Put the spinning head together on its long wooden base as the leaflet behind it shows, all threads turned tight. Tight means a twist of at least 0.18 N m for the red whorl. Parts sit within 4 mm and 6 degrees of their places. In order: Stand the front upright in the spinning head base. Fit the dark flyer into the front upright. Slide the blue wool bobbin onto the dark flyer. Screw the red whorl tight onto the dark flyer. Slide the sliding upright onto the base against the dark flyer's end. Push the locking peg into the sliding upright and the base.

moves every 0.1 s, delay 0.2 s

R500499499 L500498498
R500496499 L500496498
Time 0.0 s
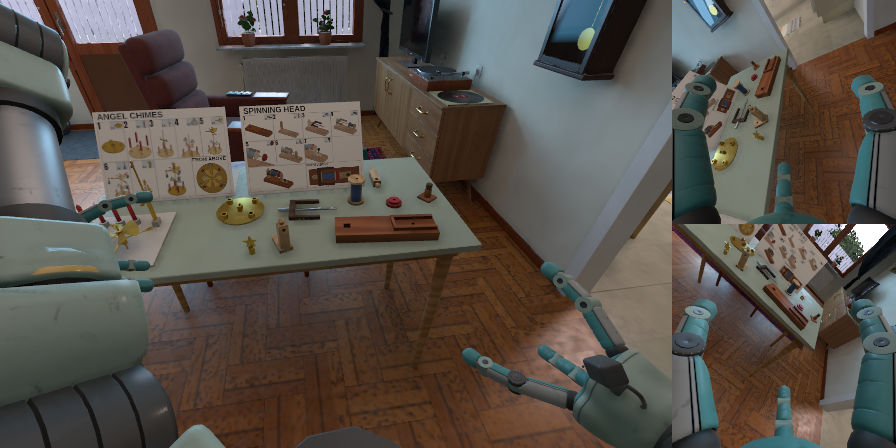C537 R559589310466527590591485538142t500418647i571541647m429541647e603624215 L422586345585533541542503409142t500582647i571459647m429459647e417515334 E538537

R500490499e500491501 L500490498e501492501
R500481498e500483500 L500481499e501483501
R500472498e501474501 L500472499e502475501
R501469498e502471503 L500468498e502471500
R500470498e502472503 L500469498e502472500
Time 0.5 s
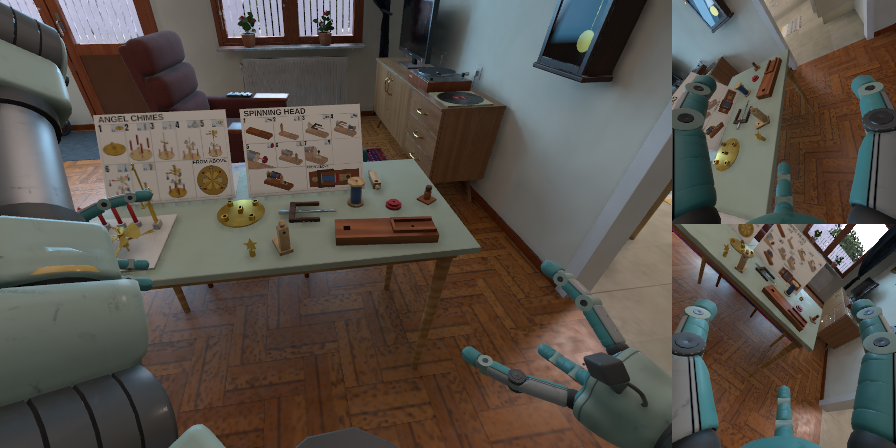C537 R559589310466527590591485538142t500418647i571541647m429541647e604624215 L422585345585533541542503409142t500582647i571459647m429459647e417514334 E538537

R500472499e501474502 L501472499e502474500
R500474499e500475501 L501474499e501476501
R500474499e499476500 L500474499e501477501
R500477498e497478497 L500477498e500479502
R500484498e495484495 L500484498e499485504
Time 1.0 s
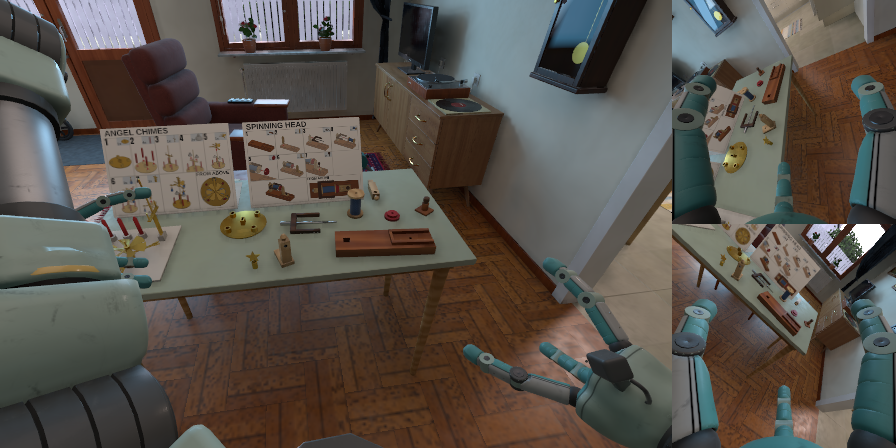C537 R559588310466527590591485538142t500418647i571541647m429541647e604623216 L422584345585533541542503409142t500582647i571459647m429459647e418513333 E538537

L500492498
hold
hold
hold
hold
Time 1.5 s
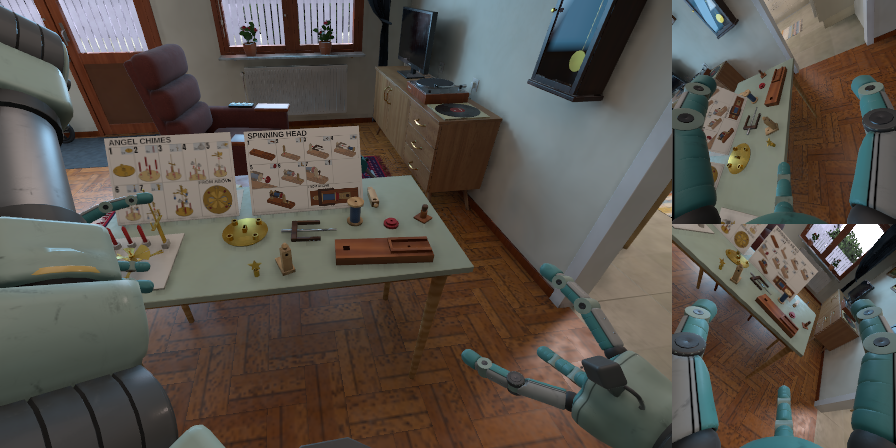C537 R559590310466527590591485538142t500418647i571541647m429541647e603625214 L422586345585533541542503409142t500582647i571459647m429459647e417515334 E538537

hold
B501501499
B506505497
B514511493
B523517489
B531523485
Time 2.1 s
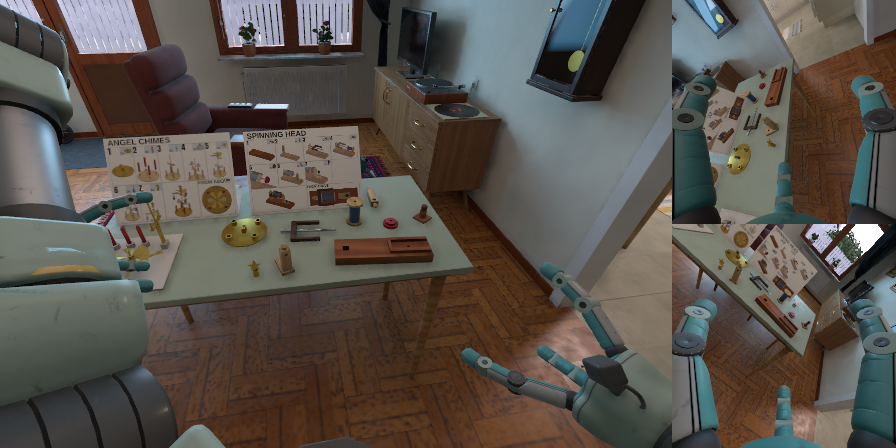C537 R559589310466526590591485538142t500418647i571541647m429541647e603624217 L422585346585533541542503409142t500582647i571459647m429459647e418515338 E538537

B537529482
B542533479
B547536477
B551538475
B554540474
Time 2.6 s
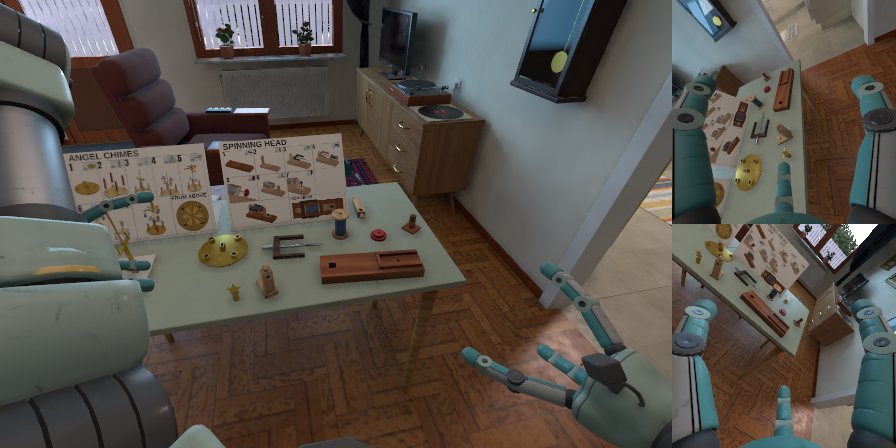C537 R559590310466527590591485538142t500418647i571541647m429541647e603624218 L422586346585533541542503409142t500582647i571459647m429459647e419515339 E538537

B555541473
B555541473
B554540473
B551538475
B547536477
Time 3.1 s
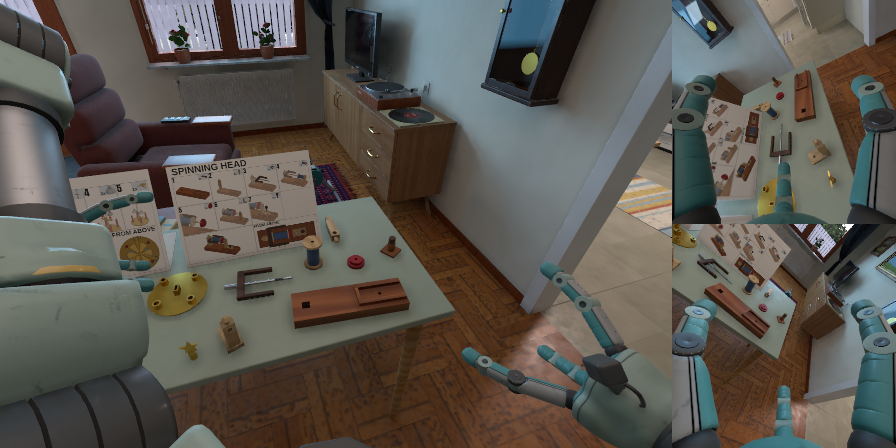C537 R559590310466527590591485538142t500418647i571541647m429541647e603624217 L422586345585533541542503409142t500582647i571459647m429459647e419515338 E538537

B542532479
B536528482
B530523486
B522517489
B514510493
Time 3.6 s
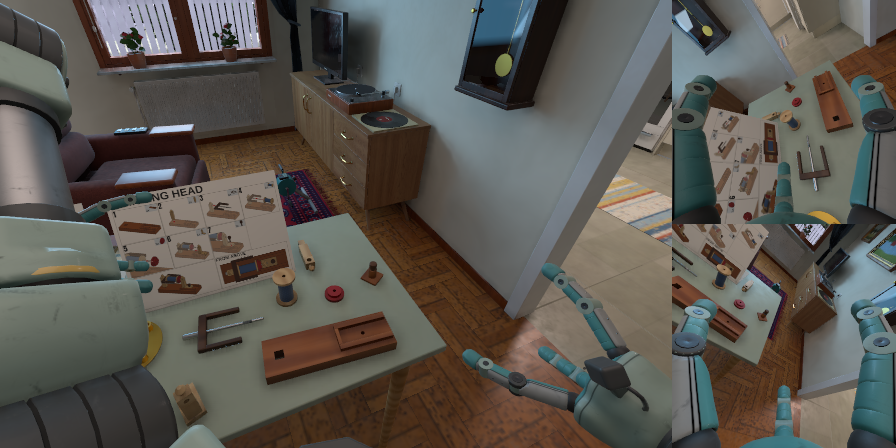C537 R559590309466527590591485538142t500418647i571541647m429541647e603624214 L422586344585533541542503409142t500582647i571459647m429459647e417514334 E538537

B506505497
hold
hold
hold
hold
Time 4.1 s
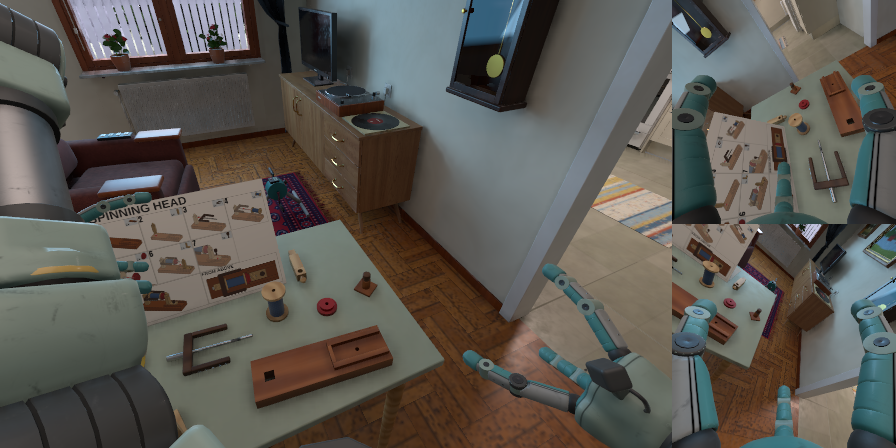C537 R559589309466527590591485538142t500418647i571541647m429541647e603624214 L421585344585533541542503409142t500582647i571459647m429459647e417515333 E538537

hold
hold
hold
hold
hold
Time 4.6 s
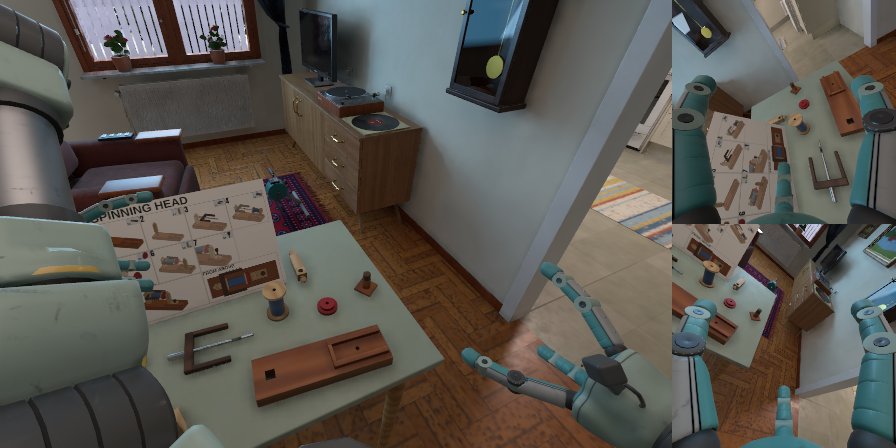C537 R559590310466527590591485538142t500418647i571541647m429541647e603624214 L422586345585533541542503409142t500582647i571459647m429459647e417515334 E538537

hold
hold
L499498502498497506500t500497500i497502500m503502500e514496506
L497497506495493513500t500488500i490506500m510506500e529493511
L495496510491489521500t500488500i490506500m510506500
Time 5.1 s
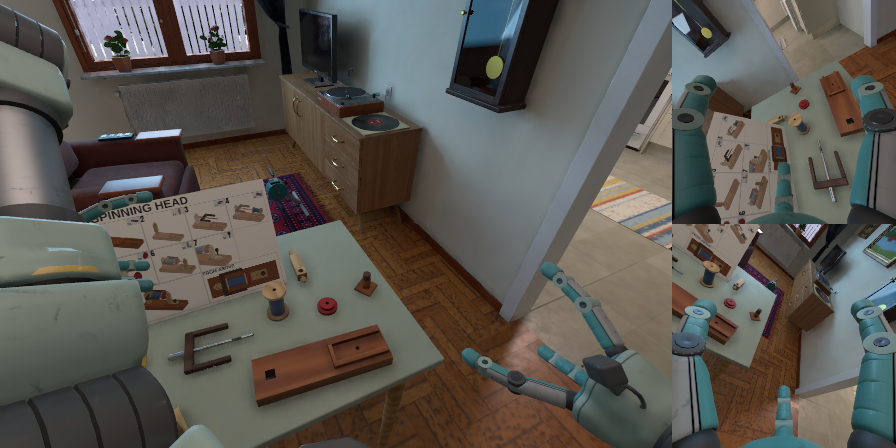C537 R559589310466527590591485538142t500418647i571541647m429541647e603624215 L421586345584535541543503410142t500581647i570459647m430459647e418515334 E538537

L494495513489486525500t500490500i490505500m510505500
L494495515488485528500t500493500i490505500m510505500
L494496516488484528500t500494500i490506500m510506500e576522528
L494497516489484529500t500495500i491506500m509506500e576533525
L494497516490485529500t500494500i491506500m509506500
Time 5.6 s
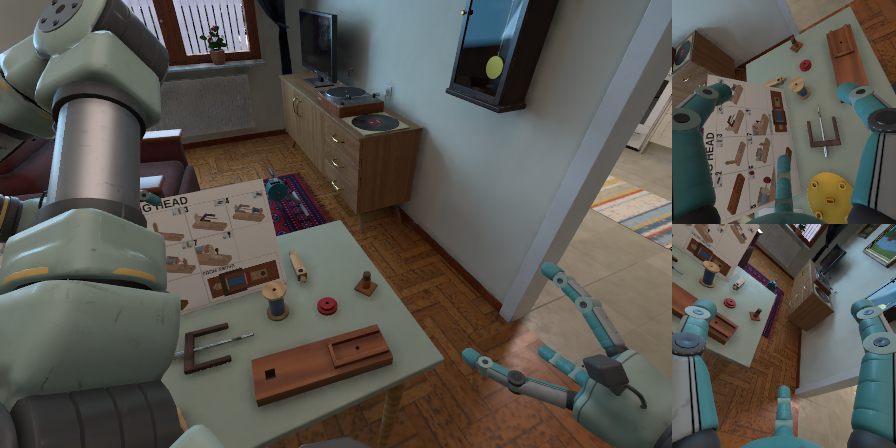C537 R559589310467527590591485538142t500418647i571541647m429541647e603624215 L418586352555569547559509419112t500566647i554468647m446468647e445517345 E538537

L496497517492486530500t500493500i490506500m510506500e575556518
L499497519494487531500t500492500i490506500m510506500e572569512
L502497520497488532500t500492500i490506500m510506500
Re500500500 L505498521499490533500t500492500i490506500m510506500e560597498
L509500523501492534500t500492500i490506500m510506500e551607487
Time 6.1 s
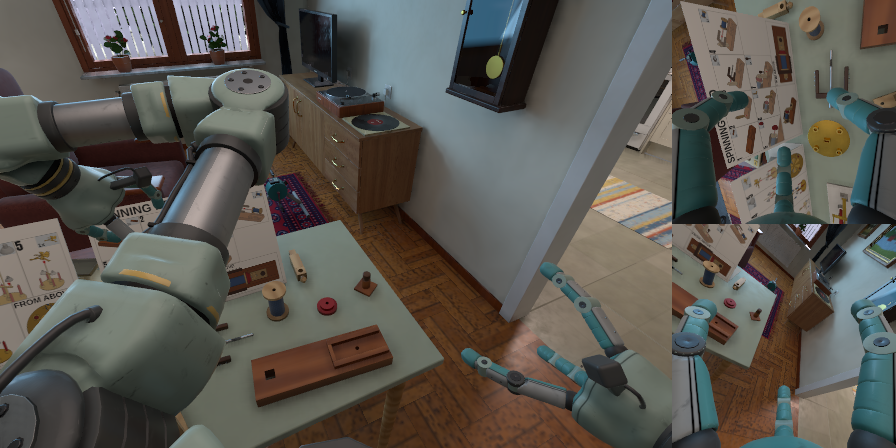C537 R558589310467527590591485538142t500418647i571541647m429541647e603624215 L415585360506589545566530431083t500555647i541477647m459477647e477542352 E538537

L513503524502493534500t500492500i495502500m505502500e538617476
L522508525505495534500t500489500i495502500m505502500e528624461
L531513527507498533500t500488500e516624448
L540518529509501531500t500498499i495503499m505503499e499618438
L545524529508504527500t500490497i485509495m515509495
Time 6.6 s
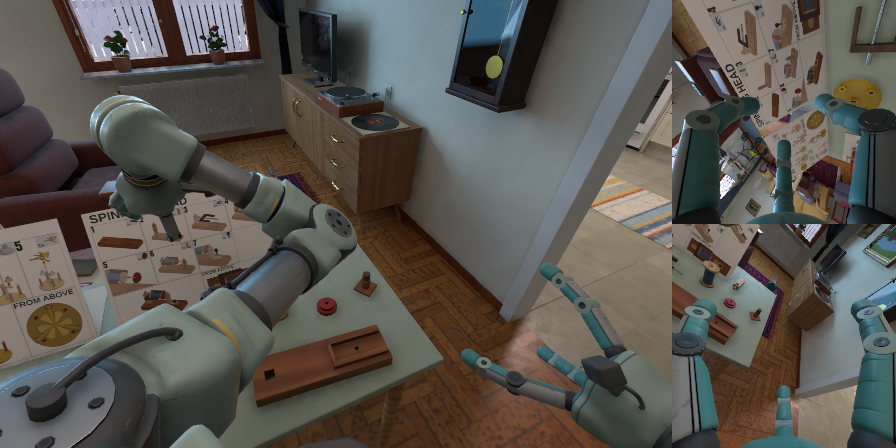C537 R558590309466527590591485538142t500418647i571541647m429541647e602624214 L420587372456577547548564440060t500541647i531482647m469482647e493592340 E538537

L550532529506507521500t500496499i496502499m504502499
L552537529503510516500t500487498i490506497m510506497
L551542530499512511500t500500501i508496502m492496502
L549544530495514506500
L545546530490515501500
